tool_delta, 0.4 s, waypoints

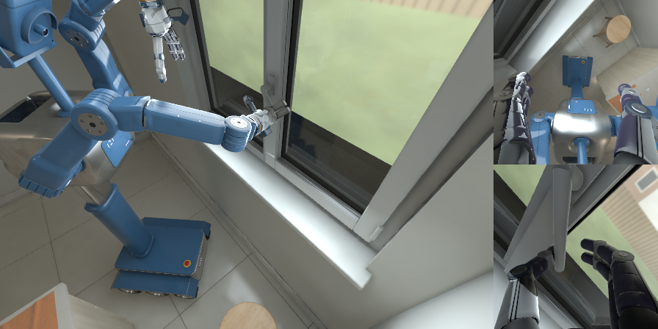R 84 432 635, 57 26 78, 66 -71 -24, 33, tips 0 -35 149, 12 15 147, -12 15 147. L -238 278 670, 0 100 0, -9 0 -100, 126, tips 0 75 145, 12 -74 147, -12 -74 147. Camera 1794, -4 73 68, 100 5 0

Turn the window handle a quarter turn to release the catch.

R510538481499487467474t500546481i500501500m500500500 L500502500500500500500
